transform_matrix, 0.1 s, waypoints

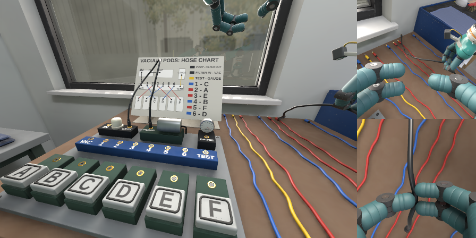R 478 -405 158, 16 1 -99, 30 -95 4, 0, tips 0 -10 129, 12 6 131, -12 6 130. L 515 -159 344, 37 -80 -46, -84 -50 19, 25, tips 0 22 130, 12 -20 131, -12 -20 130. Base. Head 0 23. Camera 201 0 250, 92 0 -39, 0 -100 0
right matrix: 0.939 0.302 0.164 0.478 0.305 -0.952 0.007 -0.405 0.158 0.043 -0.986 0.158; gripper: 0.000; thumb: 0.000 -0.010 0.129; index: 0.012 0.006 0.131; middle: -0.012 0.006 0.130
left matrix: 0.385 -0.844 0.374 0.515 -0.318 -0.502 -0.804 -0.159 0.867 0.190 -0.461 0.344; gripper: 0.025; thumb: 0.000 0.022 0.130; index: 0.012 -0.020 0.131; middle: -0.012 -0.020 0.130
base: 0.000 0.000 0.000
head: 0.000 0.403

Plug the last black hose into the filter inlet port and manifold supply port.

right matrix: 0.890 0.388 0.238 0.509 0.389 -0.920 0.044 -0.383 0.236 0.054 -0.970 0.184; thumb: 0.000 -0.005 0.126; index: 0.012 0.001 0.128; middle: -0.012 0.002 0.128
left matrix: 0.384 -0.849 0.363 0.500 -0.309 -0.489 -0.816 -0.201 0.870 0.201 -0.450 0.324; index: 0.012 -0.019 0.130; middle: -0.012 -0.020 0.131
base: 0.000 -0.001 0.000
